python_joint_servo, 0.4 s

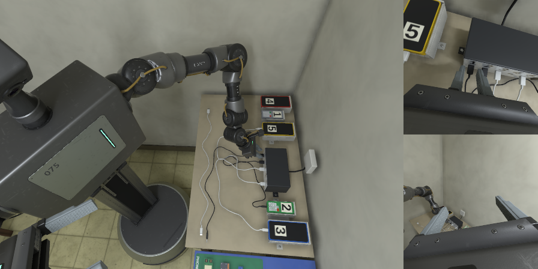R joints 100 51 -48 142 -42 -7 -71, 390 -67 746, 36 93 -7, 86 -30 41, 110. L joints 43 70 -103 103 -1 -53 124, 411 532 69, 50 34 -80, 56 -83 0, 27. Torso joints 914. Base. Camera 569 10 1104, -37 36 -86, 78 62 -7
right.servo_j([1.741, 0.889, -0.833, 2.482, -0.740, -0.121, -1.243])
right.gripper.move(0.110)
left.servo_j([0.755, 1.216, -1.796, 1.804, -0.018, -0.924, 2.159])
left.gripper.move(0.027)
torso.move(0.914)
base.move(0.000, 0.000, 0.000)

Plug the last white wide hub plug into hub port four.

left.servo_j([0.706, 1.315, -1.735, 2.037, -0.094, -1.217, 2.363])
